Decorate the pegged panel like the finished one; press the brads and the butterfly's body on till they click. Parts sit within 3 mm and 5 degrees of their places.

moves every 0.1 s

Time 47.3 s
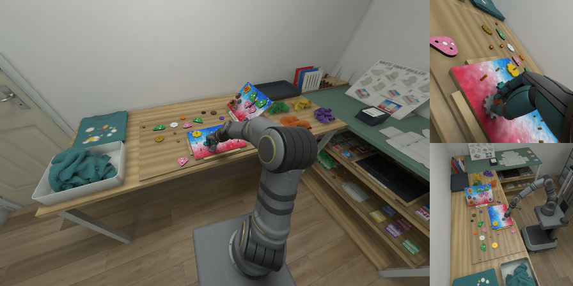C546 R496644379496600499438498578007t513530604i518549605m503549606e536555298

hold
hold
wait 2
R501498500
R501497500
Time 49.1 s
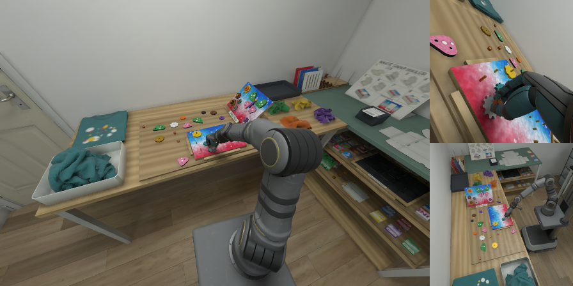C546 R498642380497600506438494578007t513529604i518549605m504550605e539553297

R500506500
R500506500
hold
R500500501
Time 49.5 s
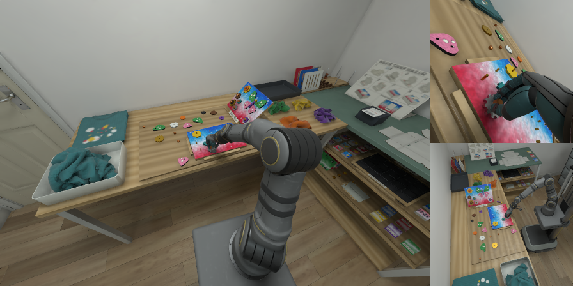C546 R496644379497600506438494578007t513530604i518549605m504550605e537554297

hold
hold
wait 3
R501498500
R501496500
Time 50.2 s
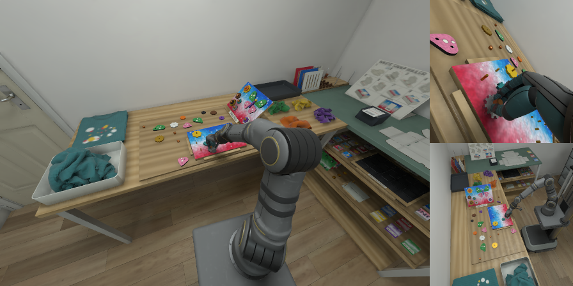C546 R498643380497600505438494578007t513529604i518549605m504550605e539554297

R501495500
R500495500
hold
R500498501
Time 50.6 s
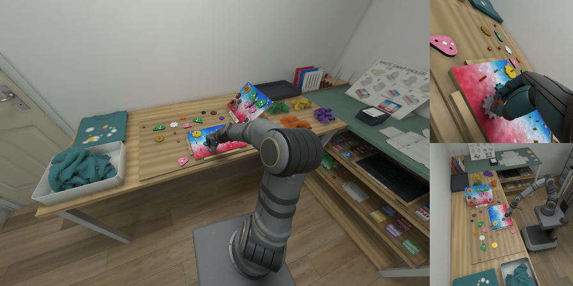C546 R498642379497600506438494578007t513529604i518549605m504550605e538553296

hold
hold
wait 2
R500500502
R500501503
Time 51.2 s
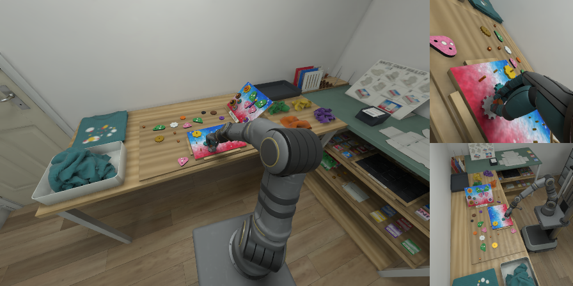C546 R498641380497600506438494578007t513529604i518549605m504550605e538553296

R500502502
R500504501
R500505500
R500505500t501510497m500494497
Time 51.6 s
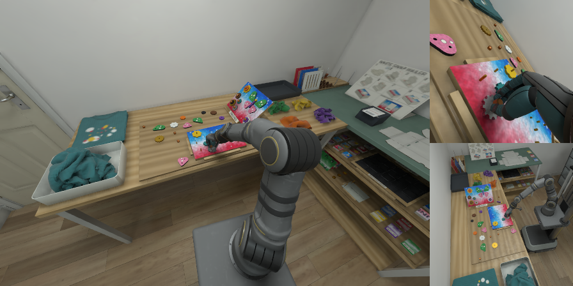C546 R498643380497600506438494578007t513529604i518549605m504550605e539554297

R500505500
R501505500
R500500500
R500499500
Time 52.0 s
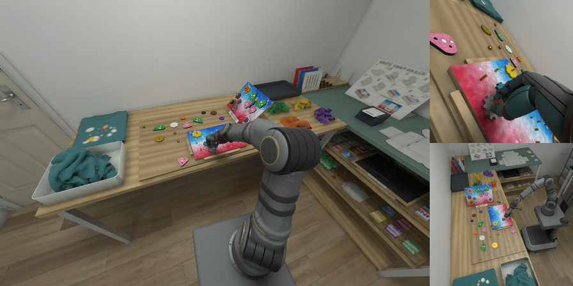C546 R496644380497600506438494578007t513529604i518548605m503549605e537555297

hold
hold
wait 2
R501499501
R501497501
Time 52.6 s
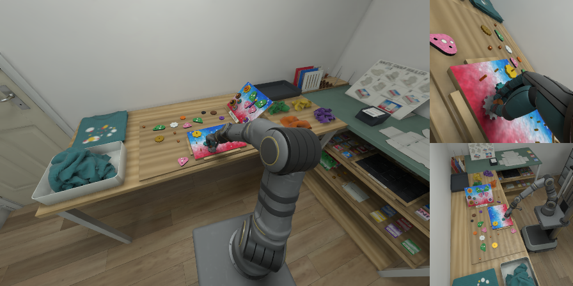C546 R497643380497600506438494578007t513529604i518548605m503549605e539554298

R501496501
R500496500
R500497500
hold
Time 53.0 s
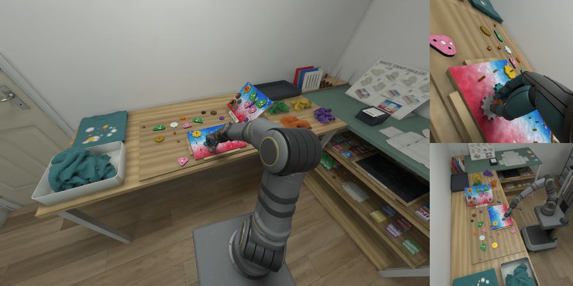C546 R498642380497600506438494578007t513529604i518548605m503549605e538554297

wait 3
R500500500
R499500500499500501500
R499502500
R500503500
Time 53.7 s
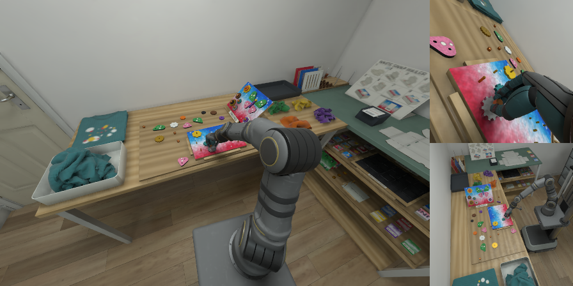C546 R497642380496600505438494578007t513529604i518548605m503549605e538554297

R500504500
R500505500
R500505500
R500505500
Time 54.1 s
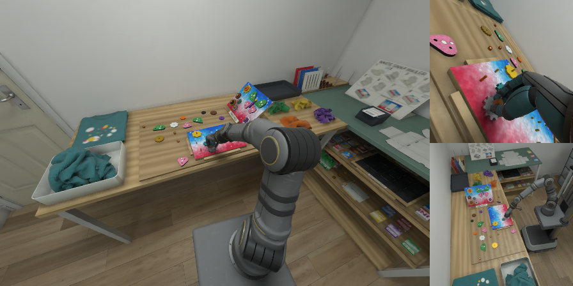C546 R497643380496600505438494578007t513529604i518548605m503549605e539554298

R500500500
hold
hold
hold
hold
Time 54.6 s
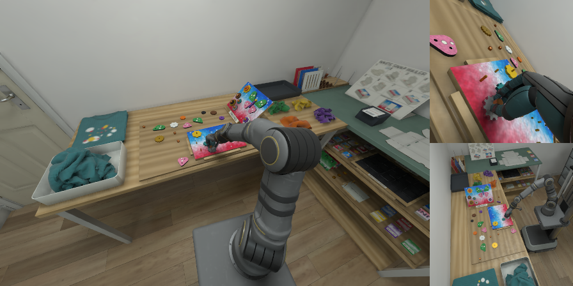C546 R497643380496600505438494578007t513529604i518548605m503549605e539554298

Rt500511497m501496499
hold
R501499501
R501498501
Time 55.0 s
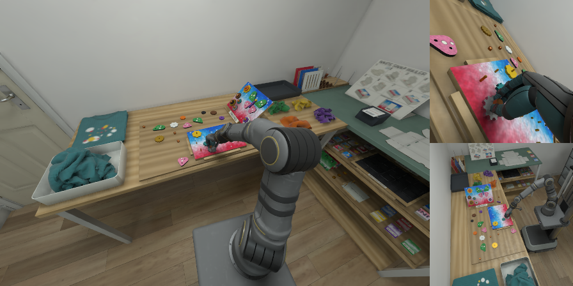C546 R497643380496600505438494578007t513529604i518548605m504549605e539554298

R500497501
R500496500
R500496500m500494497
hold
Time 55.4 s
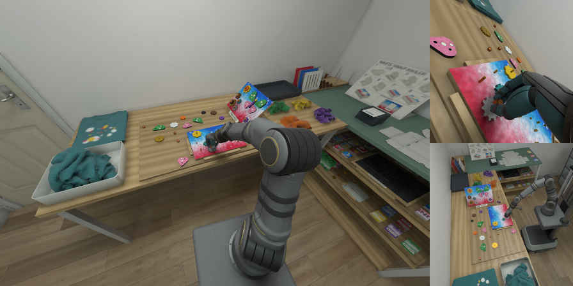C546 R497642380496600505438494578007t513529604i518548605m503549605e539554297

hold
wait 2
R501500500
R502500500
R502502500
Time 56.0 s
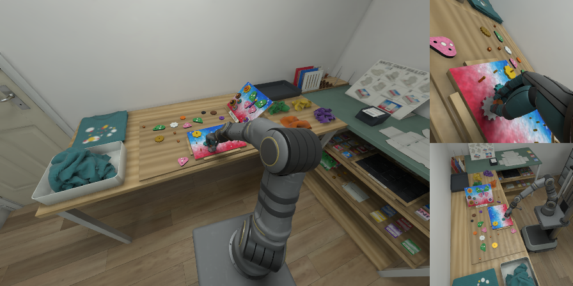C546 R497641380496600505438494578007t513529604i518548605m503549605e539554297

R502503501
R501505501
R501505501
R500505500
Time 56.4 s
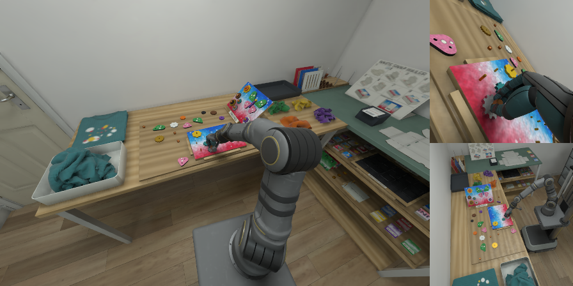C546 R498643380496600505438494578007t513529604i518548605m503549605e539554298

R500505500
R500500500
hold
hold
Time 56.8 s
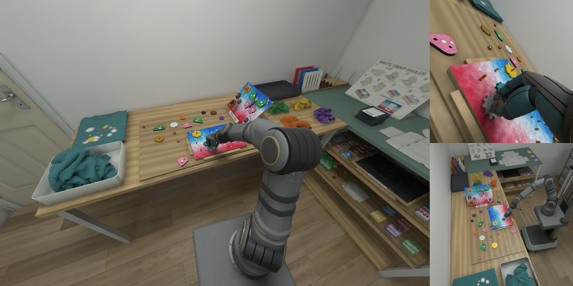C546 R498643380496600505438494578007t513529604i518548605m503549605e539554298

hold
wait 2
R500499500
R500497500
R500496500
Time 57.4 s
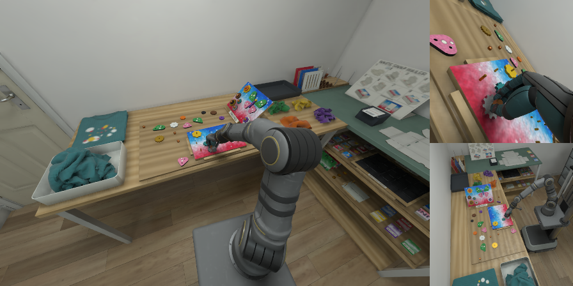C546 R498643380496600505438494578007t513529604i518548605m503549605e539554298

R501496501
R501497501
hold
R500499500
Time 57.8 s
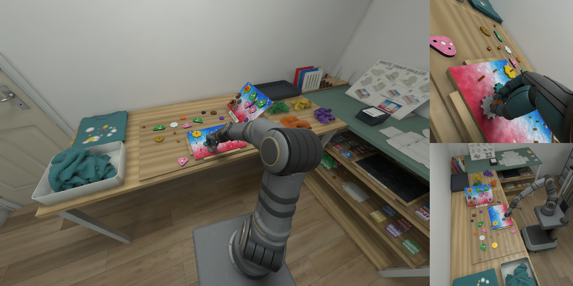C546 R498641380496600505438494578007t513529604i518548605m503549605e539554297

Rt501512496m500496498
hold
hold
hold
R500500500
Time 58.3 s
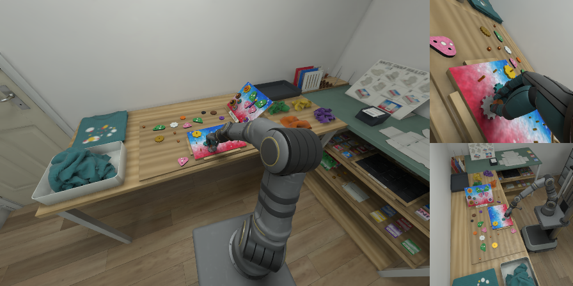C546 R498641380496600505438494578007t513529604i518548605m502549605e539554297

R500500498499500499500
R499501498
R499503498
R500505499
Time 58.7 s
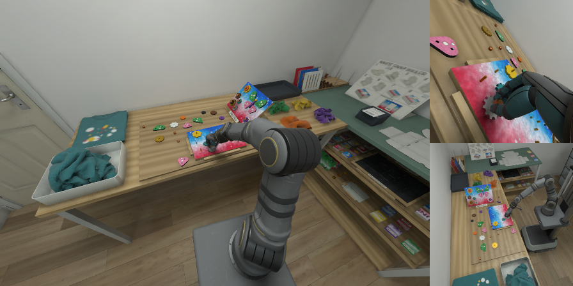C546 R497642379497600504438495578007t513529604i518548605m502549605e538553297

R501506500
hold
R501503501
R500500500
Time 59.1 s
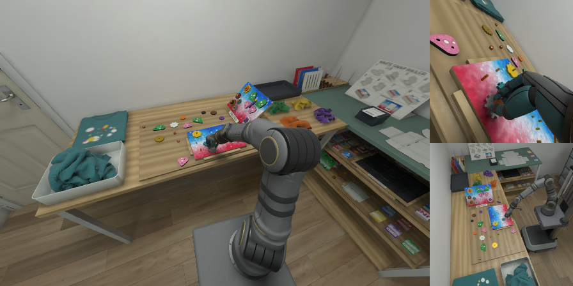C546 R498643379497600504438495578007t513529604i518548605m502549605e538554298

hold
hold
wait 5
R501501501
hold
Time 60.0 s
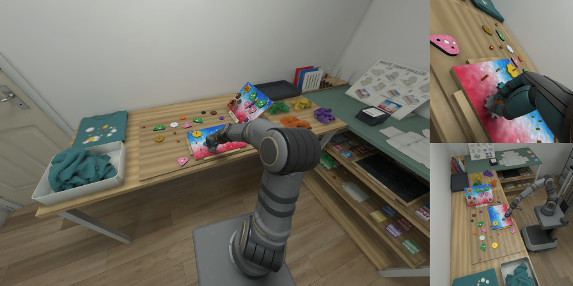C546 R497643379497600504438495578007t513529604i518548605m502549605e538554297

R500502501
hold
hold
R500500500t500508498i500495498m501497499
Rt500502500i500498500m500499500
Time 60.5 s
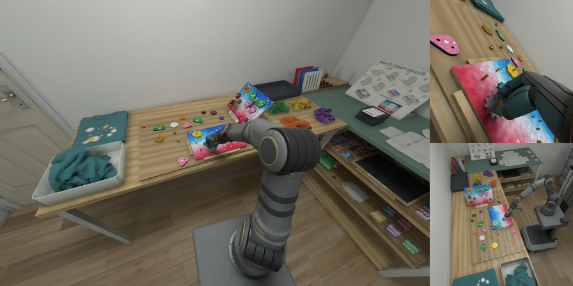C546 R496644379497600504438495578007t513529604i518548605m503549605e536554297

R500499501t500499500i500501500m500501500
Rt500499500m500501500
Rt500498500i500502500m500502500
R501500500t500498500i500502500m500503500
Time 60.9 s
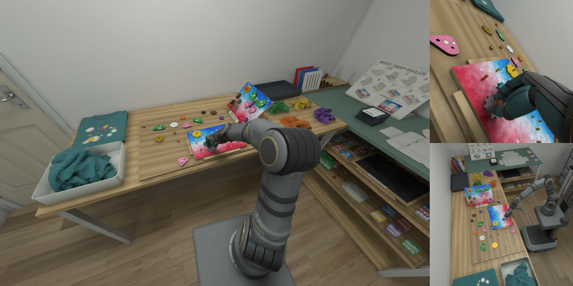C546 R497643379497600504438495578011t513527605i518550605m502551605e538554297

Rt500494500i500506500m500506500
hold
Rt500494500m501503500
hold
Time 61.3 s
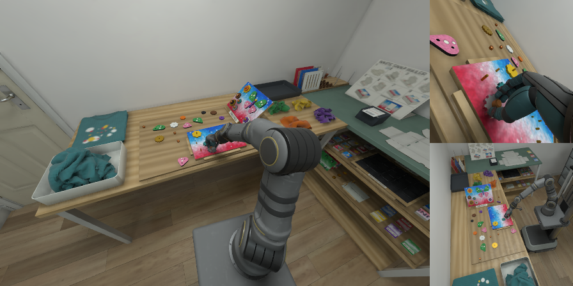C546 R498643379497600504438495578020t513523605i518555605m502556605e538554297

R500499501t500497500
R500498501t500499500
Rt500501500
R500497500499500500500t500502500
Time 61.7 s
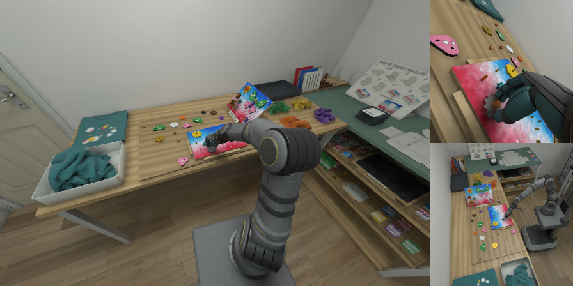C546 R497643379497600504438495578024t512520604i518556605m503557605e538554297

R500496500498500499500
R500494501497500497500
R499492501497500497500
R500492501
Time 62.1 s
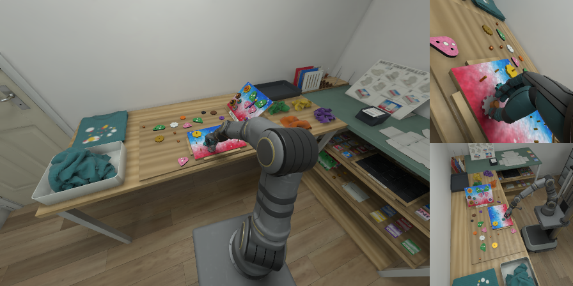C546 R497641379499600501438499578022t513522604i518556605m503557605e536553297

R499493502
R499495503
R498497505
R497498506
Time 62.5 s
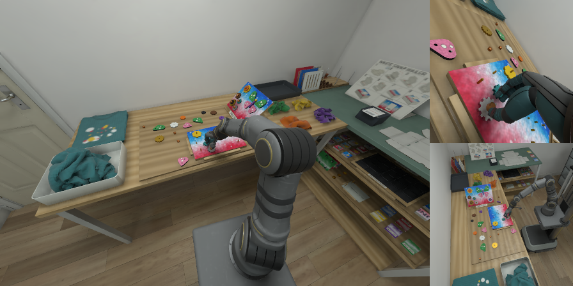C546 R497639380500600500438500578022t513522604i518556605m503557605e536553296

R497499507
R497499507
R498500507
R497500507
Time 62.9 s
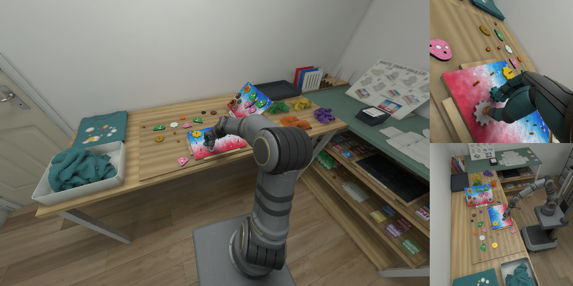C546 R496639382500600500438500578022t513522604i518556605m503557605e535554298

R498502506
R498502505
R499503503
R499505501
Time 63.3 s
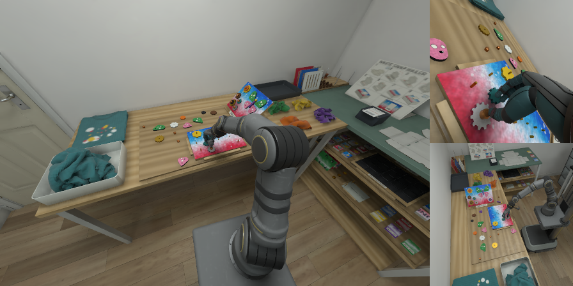C546 R495639384500600500438500578022t513522604i518556605m503557605e535555300

R500506501
R500507500
R501508500
R501510500
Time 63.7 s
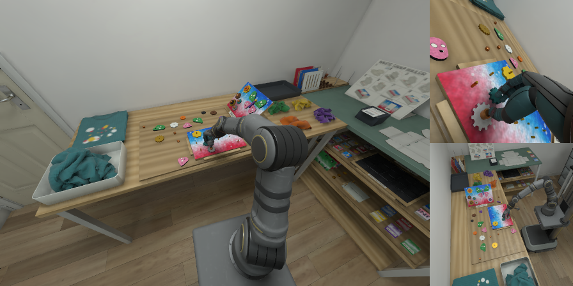C546 R493641384500600500438500578021t513523604i518556605m503557605e533556300

R501512501
R500514501
R500516501
R500518501
